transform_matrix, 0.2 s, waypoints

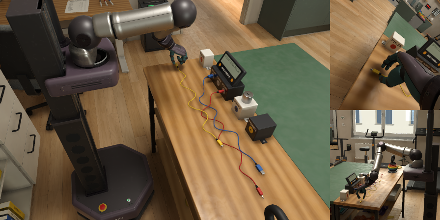R 506 240 43, 0 6 -100, 100 -5 0, 25, tips 14 27 124, 24 67 125, 6 67 126, -10 40 66, -22 39 60. Base. Camera 103 -832 816, 21 67 -71, 96 -29 1
matrix: 0.054 0.999 0.000 0.506 0.996 -0.054 0.064 0.240 0.064 -0.004 -0.998 0.043; gripper: 0.025; thumb: 0.014 0.027 0.124; index: 0.024 0.067 0.125; middle: 0.006 0.067 0.126; ring: -0.010 0.040 0.066; little: -0.022 0.039 0.060
base: 0.000 0.000 0.000

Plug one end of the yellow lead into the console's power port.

matrix: 0.014 1.000 0.000 0.507 0.998 -0.014 0.062 0.247 0.062 0.000 -0.998 0.020; gripper: 0.022; thumb: 0.015 0.030 0.124; index: 0.024 0.065 0.125; middle: 0.006 0.064 0.126; little: -0.021 0.040 0.059
